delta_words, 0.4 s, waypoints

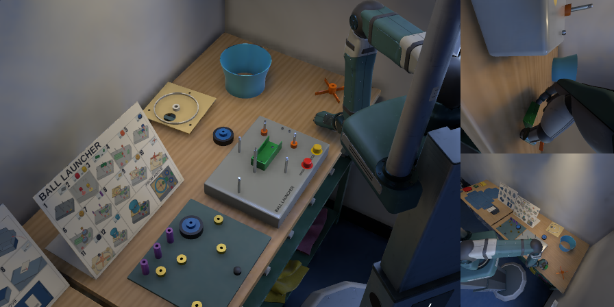R 349 1395 1419, 34 72 61, -87 0 49, 39, tips 15 10 124, 15 83 125, 6 44 74. Base. Camera 2249, 0 74 68, 100 0 0

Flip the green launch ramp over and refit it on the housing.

R left 1 down 1 near 2 tipaway 7 ccw 4 tipright 4 open 1t500500500i500500500m500500500
